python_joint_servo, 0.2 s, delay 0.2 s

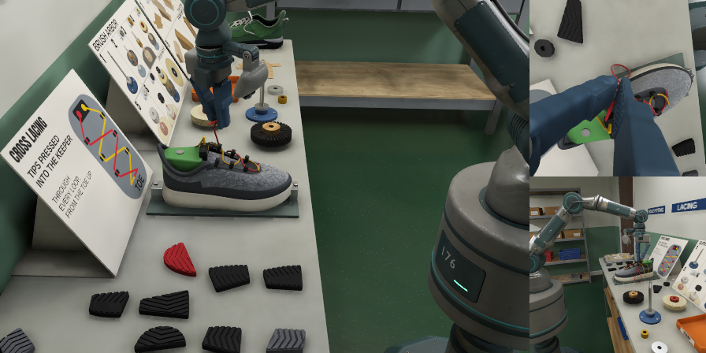R joints 25 38 71 -7 74 -58, 591 -301 1006, -11 -9 -99, -58 82 -1, 3. Torso joints 118. Base. Camera 849 650 1502, -29 -79 -54, -94 34 2
arm.servo_j([0.444, 0.661, 1.247, -0.130, 1.292, -1.018])
arm.gripper.move(0.003)
torso.move(0.118)
base.move(0.000, 0.000, 0.000)

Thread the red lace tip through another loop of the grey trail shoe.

arm.servo_j([0.374, 0.672, 1.248, -0.099, 1.374, -0.822])
